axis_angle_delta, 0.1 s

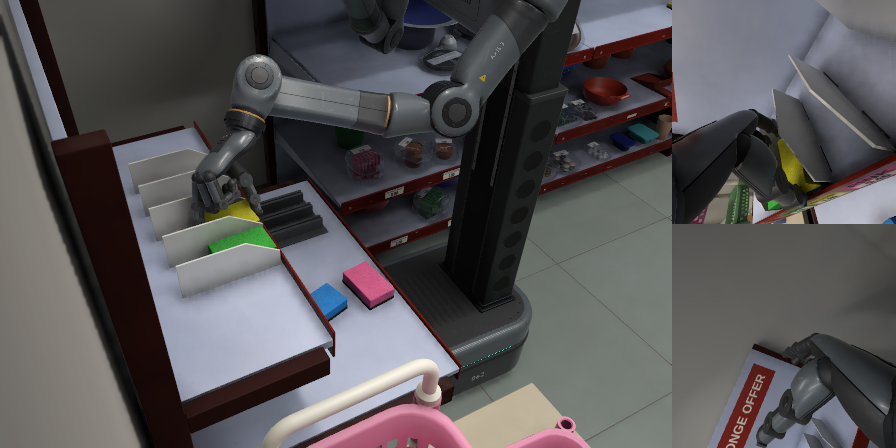R 545 -86 554, 70 70 15, 71 -67 -20, 96, tips 17 -13 122, 29 106 124, 6 107 125, -18 107 121. L 702 278 256, -4 48 -88, -97 -21 -7, 55, tips 17 1 124, 28 -97 126, 6 -44 69, -13 -41 62. Camera 884 1040 898, -33 -68 -65, -90 43 0

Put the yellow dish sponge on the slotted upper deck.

right position: 0.0 0.0 0.0
left position: 0.0 0.0 -0.3; gripper: 6.2; thumb: 0.0 0.8 -0.1; index: 0.0 -0.5 -0.1; middle: 0.0 0.0 0.4; ring: 0.0 0.1 0.3
